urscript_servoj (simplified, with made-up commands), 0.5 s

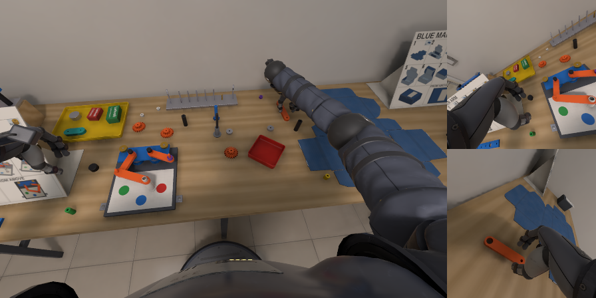R joints 62 24 -59 50 23 -98 106, 662 -362 838, -1 0 -100, 3 -100 0, 38, tips 15 20 125, 24 73 125, 6 74 125, -10 40 66, -21 39 60. L joints -3 66 20 142 -123 95 -132, 391 350 1019, 0 0 -100, -98 -18 0, 34, tips 15 -22 125, 24 -71 126, 6 -72 126, -10 -41 66, -21 -39 59. Torso joints 694. Base. Camera 121 -10 1394, 55 -8 -83, -14 -99 0
right: servoj([1.0824, 0.4195, -1.0217, 0.8669, 0.4060, -1.7175, 1.8440])
right: rq_move(154)
right: set_thumb([0.015, 0.020, 0.125])
right: set_index([0.024, 0.073, 0.125])
right: set_middle([0.006, 0.074, 0.125])
right: set_ring([-0.010, 0.040, 0.066])
right: set_little([-0.021, 0.039, 0.060])
left: servoj([-0.0576, 1.1592, 0.3496, 2.4752, -2.1440, 1.6547, -2.3123])
left: rq_move(164)
left: set_thumb([0.015, -0.022, 0.125])
left: set_index([0.024, -0.071, 0.126])
left: set_middle([0.006, -0.072, 0.126])
left: set_ring([-0.010, -0.041, 0.066])
left: set_little([-0.021, -0.039, 0.059])
set_torso([0.694])
set_base([0.000, 0.000, 0.0000])

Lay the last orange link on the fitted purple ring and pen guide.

right: servoj([1.0586, 0.3849, -1.0240, 0.7858, 0.3878, -1.6465, 1.8512])
right: set_index([0.024, 0.074, 0.125])
right: set_middle([0.006, 0.073, 0.125])
right: set_ring([-0.010, 0.040, 0.067])
right: set_little([-0.021, 0.040, 0.060])
left: servoj([-0.0503, 1.1647, 0.3385, 2.4727, -2.1442, 1.6519, -2.3077])
left: rq_move(163)
left: set_index([0.023, -0.071, 0.126])
left: set_ring([-0.010, -0.041, 0.065])
left: set_little([-0.022, -0.039, 0.059])
set_base([0.000, 0.000, -0.0001])
